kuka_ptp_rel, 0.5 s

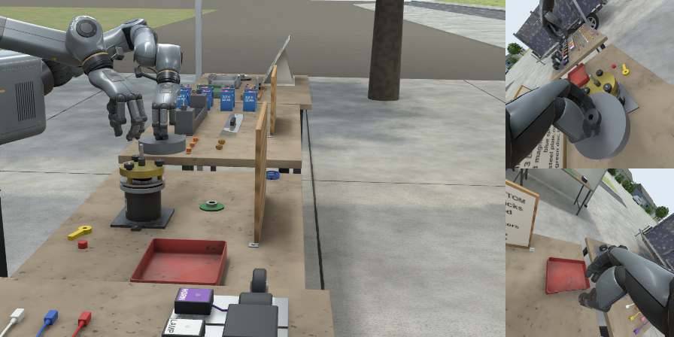R joints 126 68 -119 100 89 -57 70, 673 -224 292, 0 0 -100, 97 -25 0, 33, tips 17 22 123, 26 71 125, 6 72 125, -13 41 67. L joints 96 84 -86 121 113 -46 -11, 534 127 206, 1 0 -100, -46 89 -1, 27, tips 16 -24 123, 25 -68 125, 6 -68 125, -13 -42 56. Torso joints 542. Base. Camera 1489 -1343 591, -40 87 -27, 91 42 1

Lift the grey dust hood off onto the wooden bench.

R: PTP_REL {A1 -0.06, A2 -0.02, A3 -0.02, A4 -0.03, A5 -0.02, A6 0.06, A7 0.00}
L: PTP_REL {A1 -9.33, A2 4.60, A3 -6.72, A4 0.12, A5 -0.87, A6 8.43, A7 -12.89}
L: GRIP(12.1)
